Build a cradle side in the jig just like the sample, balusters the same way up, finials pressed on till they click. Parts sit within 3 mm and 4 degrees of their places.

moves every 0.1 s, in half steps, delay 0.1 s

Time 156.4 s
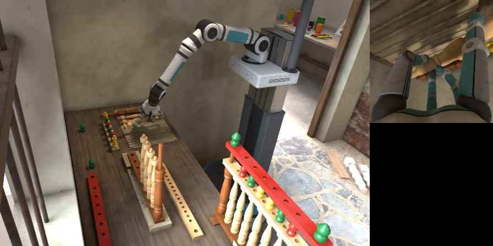C532 R464726629473588538443453568019t500479646i599467640m508514644r493515644l407469644e541594636

R493472454515468505500
R493472454517468506500r501475487
R491474455516468508500
R492474456516466508500t500533475m499476487r500475486
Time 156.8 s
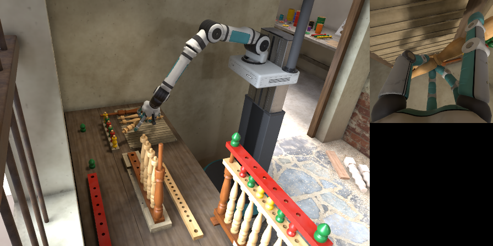C532 R462720619459582540431444546019t500479646i599467640m508514644r493514645l407469644e545593630

R492474456516468508500
R491474458518468509500m500476488r499475487
R491476458518468509500
R494476457517468511500
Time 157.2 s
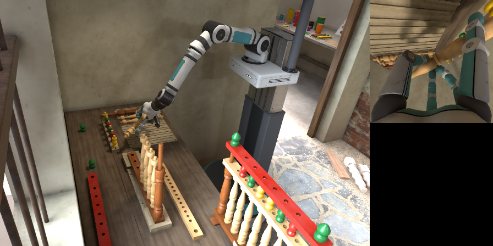C532 R459715608445574539426435520019t500479646i599467640m508514644r493514645l407469644e549592625

R494474457517468511500m501476488r497475487
R494474457517470511500
R492476456518470509500m502476488
R494476457519470511500
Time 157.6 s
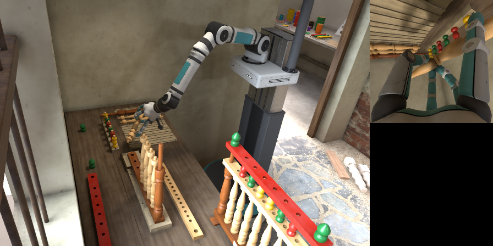C532 R457709598432565533430429494019t500479646i599467640m508514645r492514645l407469644e552592621

R495476455519468511500t500533474m503476488r496475487
R496476454519468511500
R495476455519470511500m504476489r495475488
R498478454518470513500
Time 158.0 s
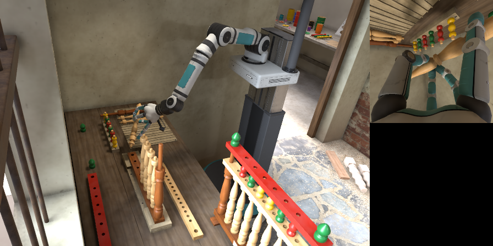C532 R455704588420555525440427468019t500479646i599467640m509514644r492514644l407469644e554593618

R498478454518470513500
R500480453518470513500t500534474m505476489r494475488
R500480453518470513500
R502480454518470513500m506476489r493475488
